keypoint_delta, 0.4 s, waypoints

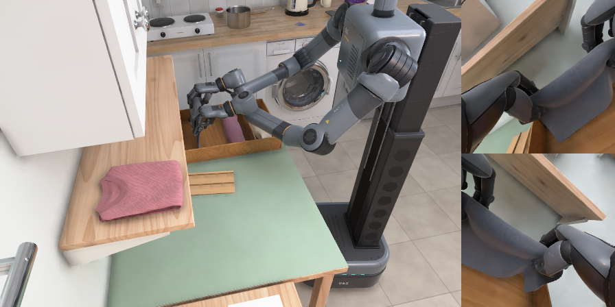R -196 750 1237, -56 82 -14, -81 -57 -15, 5, tips 18 38 122, 25 60 124, 6 58 124, -14 43 57. L -165 751 1076, -56 82 -6, 81 57 16, 9, tips 16 -36 122, 25 -61 124, 6 -63 124, -14 -43 57. Base. Camera 1699, -3 64 77, 100 5 0

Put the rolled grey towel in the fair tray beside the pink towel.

R500511500496497499504502501t500508497i500494498m500495498r500500500 L501511500491493499506503502t502490497i500506498m500505498r500501501 B500500500
